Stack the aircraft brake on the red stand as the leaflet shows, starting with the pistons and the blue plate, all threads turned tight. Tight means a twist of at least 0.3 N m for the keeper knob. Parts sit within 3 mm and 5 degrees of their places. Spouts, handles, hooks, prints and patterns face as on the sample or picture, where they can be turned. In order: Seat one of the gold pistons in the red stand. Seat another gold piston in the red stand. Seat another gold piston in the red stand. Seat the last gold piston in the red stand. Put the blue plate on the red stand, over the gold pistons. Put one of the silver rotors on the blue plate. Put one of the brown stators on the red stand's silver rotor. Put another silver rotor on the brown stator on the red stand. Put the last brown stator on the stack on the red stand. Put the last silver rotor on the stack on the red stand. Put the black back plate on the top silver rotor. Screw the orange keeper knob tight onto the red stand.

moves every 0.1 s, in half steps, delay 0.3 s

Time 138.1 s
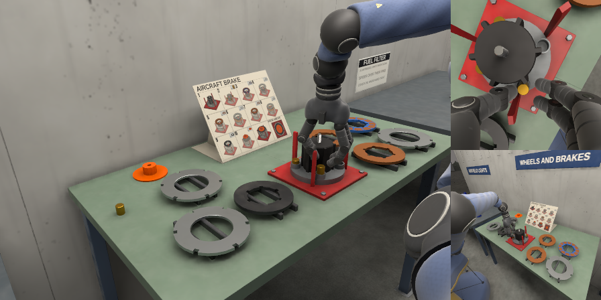C525 R560608471504599512588503453026t500475676i515523678m485523677e662503435

R500512498
R498512498
R500510498
R500510498
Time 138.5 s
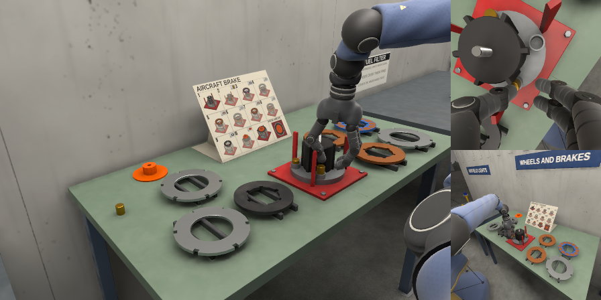C525 R563610469496600507589507456026t500475676i515523678m485523677e671510432

Rm500500501
hold
Rt500501501
hold
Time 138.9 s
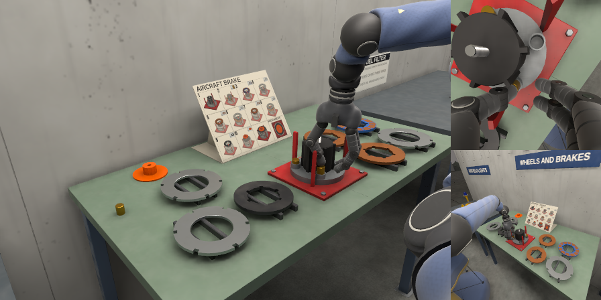C525 R563612470496600507589507456026t500475676i515523678m485523677e671511433

R502504498
R504506497t500502500
R505508495
R505510495t500503500
